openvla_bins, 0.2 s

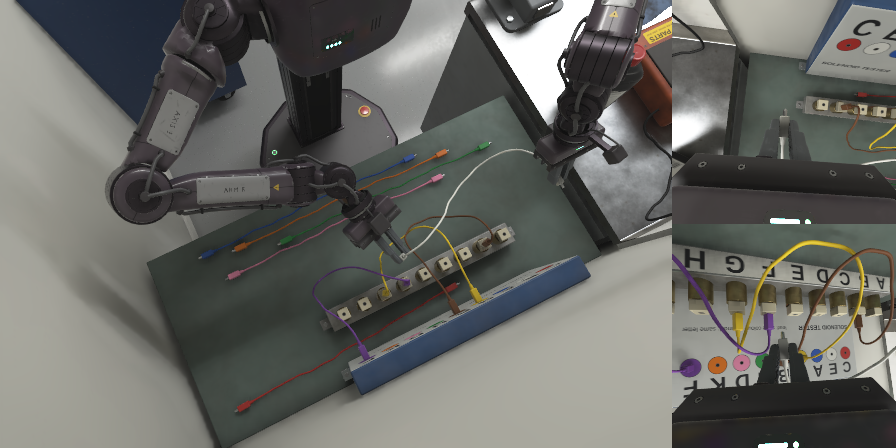R 133 63 998, 63 71 30, 70 -69 16, 12. L 440 -97 955, 18 52 84, -88 46 -10, 12. Base. Camera 1143, 0 -22 -98

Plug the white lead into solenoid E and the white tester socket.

143 144 135 126 131 129 0 133 128 129 128 130 131 0 128 128 128
